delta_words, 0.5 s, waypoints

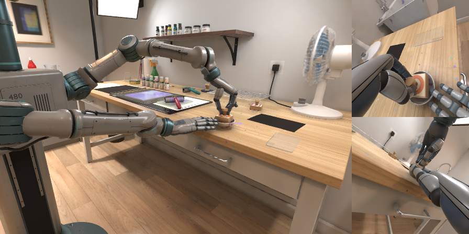R 81 308 662, 52 81 26, 79 -57 22, 26, tips 56 104 74, 27 140 92, 4 151 96, -18 141 93, -40 120 81. L 190 206 697, -5 100 -3, -100 -5 8, 3, tips 15 -37 121, 17 -61 122, 4 -49 122, -12 -53 119, -28 -100 99. Camera 383, 0 31 95, 100 -1 0

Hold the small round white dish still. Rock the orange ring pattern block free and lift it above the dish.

R right 1 down 6 near 1 tipleft 1 close 3t501500500i500500500m499492508r500500500l500500500 L right 4 down 7 away 3 tipnear 3 tipleft 6 close 3t505473485i503523491m500496502r500500500l500500500
